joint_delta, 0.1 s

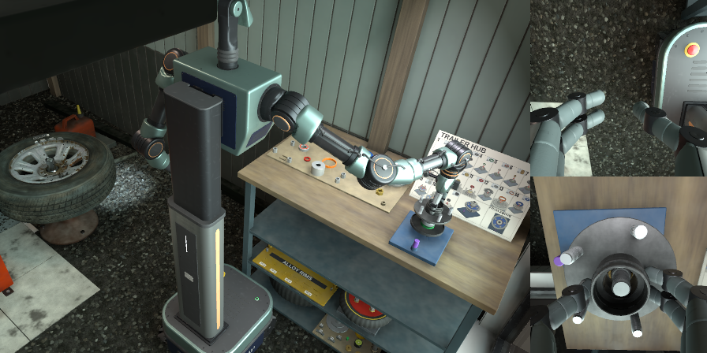R joints 22 59 59 53 -95 -30, 432 -677 999, -1 1 -100, 100 6 -1, 51, tips 0 -33 145, 12 35 147, -12 34 147. L joints -32 8 72 0 -41 89, 105 330 594, -2 12 -99, -8 -99 -12, 30, tips 0 24 145, 12 -23 147, -12 -23 147. Torso joints 821. Base. Camera -920 -856 2028, 65 45 -62, 61 -79 6

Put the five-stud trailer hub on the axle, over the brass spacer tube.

R493496500500509503485t500539484i500466489m500468490 L501501497502503499501t500500500i500500500m500500500
